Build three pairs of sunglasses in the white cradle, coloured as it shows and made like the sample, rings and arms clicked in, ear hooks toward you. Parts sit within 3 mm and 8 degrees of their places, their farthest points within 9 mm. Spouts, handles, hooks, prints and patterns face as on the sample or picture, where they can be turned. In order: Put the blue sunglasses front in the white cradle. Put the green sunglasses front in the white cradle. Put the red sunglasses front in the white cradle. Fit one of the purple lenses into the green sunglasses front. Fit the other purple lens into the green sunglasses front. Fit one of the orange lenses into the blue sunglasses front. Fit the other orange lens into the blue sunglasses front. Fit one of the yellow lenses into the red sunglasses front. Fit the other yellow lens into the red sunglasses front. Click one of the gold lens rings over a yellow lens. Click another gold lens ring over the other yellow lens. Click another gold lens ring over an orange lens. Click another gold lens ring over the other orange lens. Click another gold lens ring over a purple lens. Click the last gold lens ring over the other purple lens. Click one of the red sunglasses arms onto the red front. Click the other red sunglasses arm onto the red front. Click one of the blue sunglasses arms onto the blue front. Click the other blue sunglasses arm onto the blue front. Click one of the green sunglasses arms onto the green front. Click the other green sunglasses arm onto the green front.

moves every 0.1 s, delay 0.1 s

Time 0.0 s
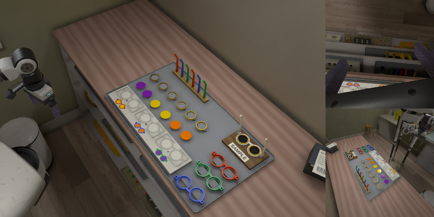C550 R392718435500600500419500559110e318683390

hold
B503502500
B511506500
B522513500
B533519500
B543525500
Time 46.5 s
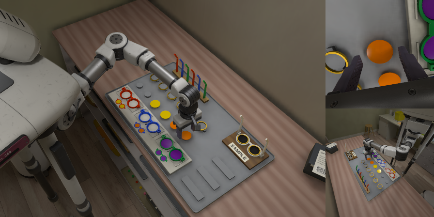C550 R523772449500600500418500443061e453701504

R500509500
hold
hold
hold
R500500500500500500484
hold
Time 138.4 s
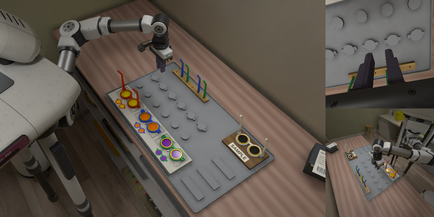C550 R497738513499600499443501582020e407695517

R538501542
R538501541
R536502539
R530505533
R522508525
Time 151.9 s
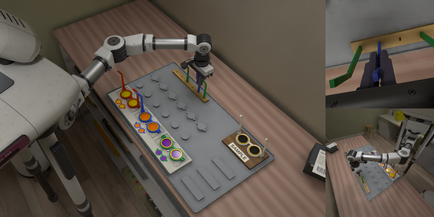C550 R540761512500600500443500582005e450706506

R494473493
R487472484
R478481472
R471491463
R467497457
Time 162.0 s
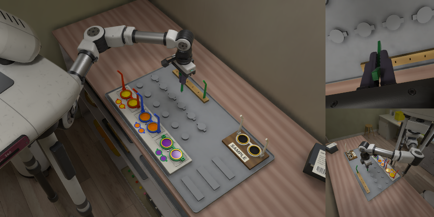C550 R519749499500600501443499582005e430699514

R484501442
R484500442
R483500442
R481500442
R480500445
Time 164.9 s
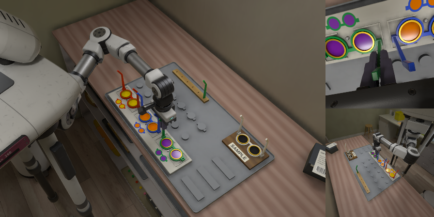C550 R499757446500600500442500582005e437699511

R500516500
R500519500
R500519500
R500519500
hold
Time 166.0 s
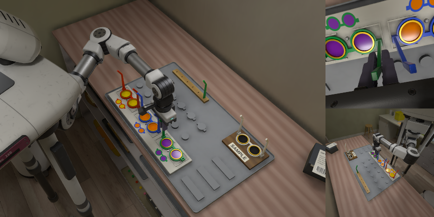C550 R499758446500600500442500582015e437700511

R500499500
R500494500
R500486500
R503473502
R507463506
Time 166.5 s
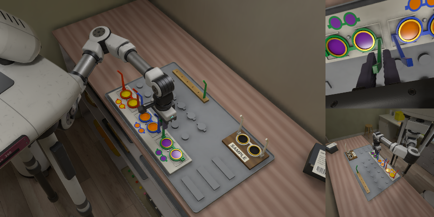C550 R499754446500600500442500582013e437698511

R516461514
R525467522500500500507
R533479531
R537490538
R537497543
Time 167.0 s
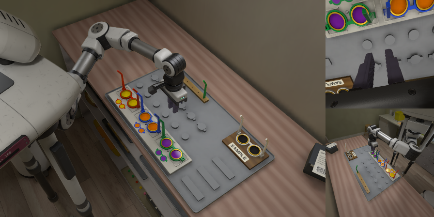C550 R510738456500600500442500582020e438692509

R536500545
R535501546
R534502546
R534502546
R534501546
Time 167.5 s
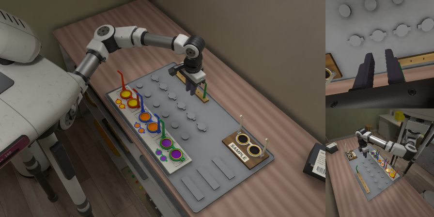C550 R528738479500600499442501582020e443694508

R534501546
R532502544
R527504536
R521506527
R513509516
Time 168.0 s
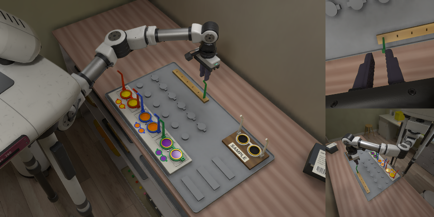C550 R543739500500600499442501582020e454696502

R506511507
R502508501501501500500
hold
hold
hold
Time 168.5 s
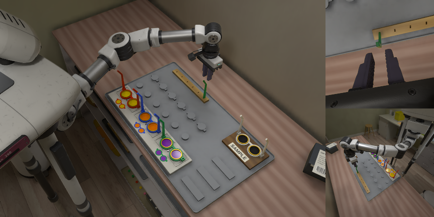C550 R546742503500600500443500582020e457698500

R500513501
R500526500
R500533500
R500530500
R500526500
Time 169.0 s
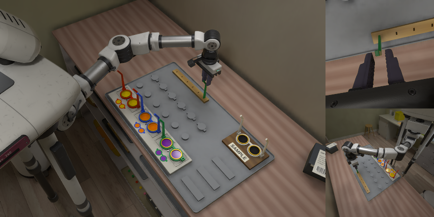C550 R546752503500600500443500582020e457702501

R500523500
R500518500
R500514500
R500507500
hold
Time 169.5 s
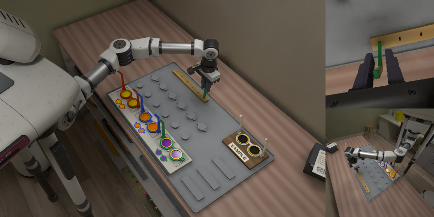C550 R546762503500600500443500582020e456707502

hold
R500500500500500500480
R500500500
hold
hold
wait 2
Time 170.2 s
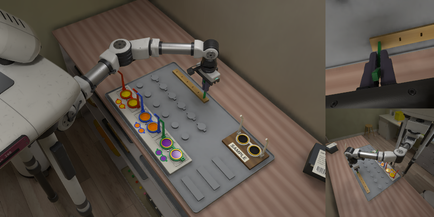C550 R546762503500600500443500582005e456707502

R500496500
R500490500
R499481497
R497472490
R493472479
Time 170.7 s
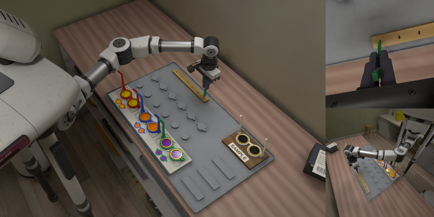C550 R546756502500600500443500582005e456705502

R489481466
R485492454
R482498447
R481499444
R481500443499499500500
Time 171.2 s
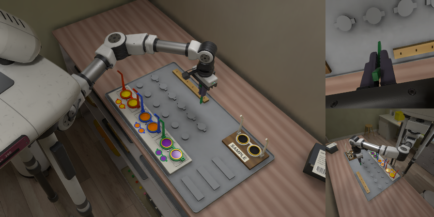C550 R539750481500600501443500582005e453700504

R482500442
R482500443
R481500443
R481500443
R481500443
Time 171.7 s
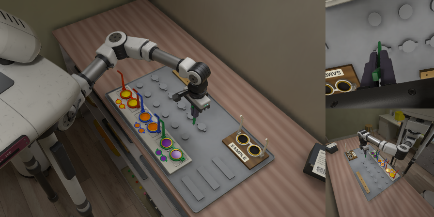C550 R529749452500600500442500582005e454698502

R482500444e518499487
R482500445
R483500448
R486503457
R490507469
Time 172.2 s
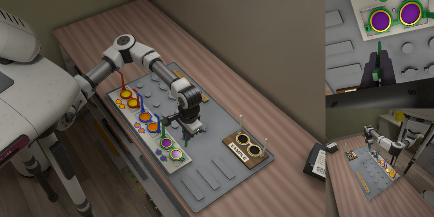C550 R520750424500600500442500582005e463697495

R494511482
R497513493
R499511499
hold
hold
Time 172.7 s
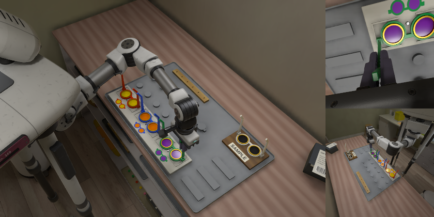C550 R518755418500600500442500582005e467698492

hold
R501500500
R501501499
R500502499
hold
R500503500
R500504500
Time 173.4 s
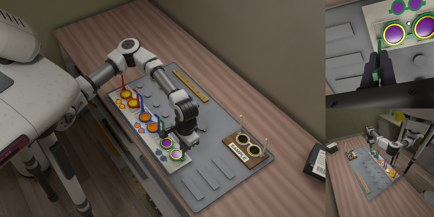C550 R518755418500600500442500582005e467699492

R500504500
R500503500
R500502500
hold
hold
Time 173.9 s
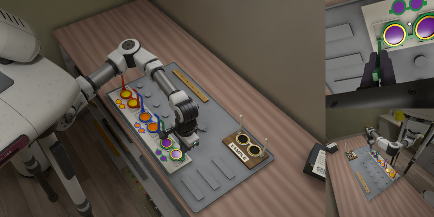C550 R518757418500600500442500582005e467699492

R500508500
R500514500
R500516500
R500519500
hold
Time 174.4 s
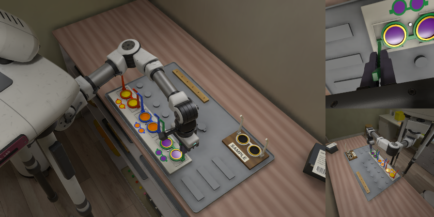C550 R518758418500600500442500582005e468700492

hold
R500510501
R500502501500500500510
R500501501500500500508
hold
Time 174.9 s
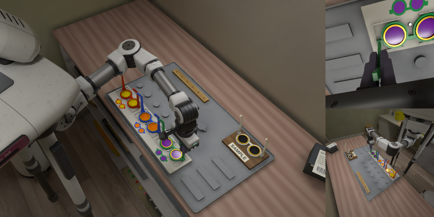C550 R518758418500600500442500582005e468700492

R500501500
hold
hold
R500497500
R500487500
R500475500
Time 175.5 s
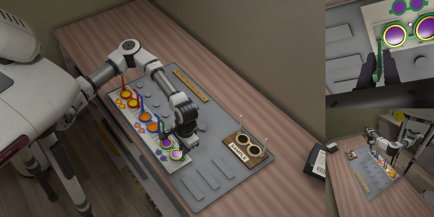C550 R518758418500600500442500582013e468700492

R500460500
R501448501500500500540
R500442501500500500540
R500443500500499500540
R500452500500499500540
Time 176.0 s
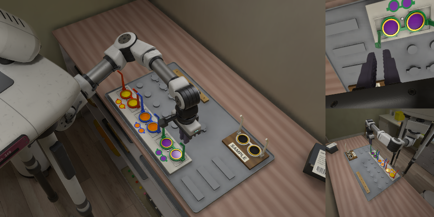C550 R518737418500600500442500582013e466689490

R500464500500500501534
R500481500
hold
R500500500
hold
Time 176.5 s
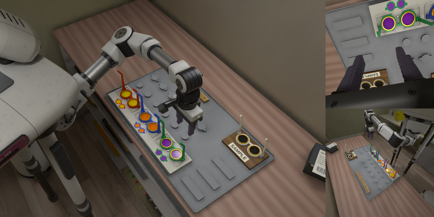C550 R518721418500600500442500581057e465682488

hold
hold
hold
hold
hold
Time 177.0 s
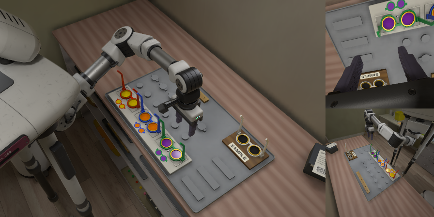C550 R518721418500600500442500581060e465682488

hold
hold
hold
hold
hold
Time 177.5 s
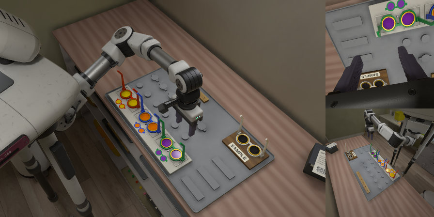C550 R518721418500600500442500581060e465682488

done
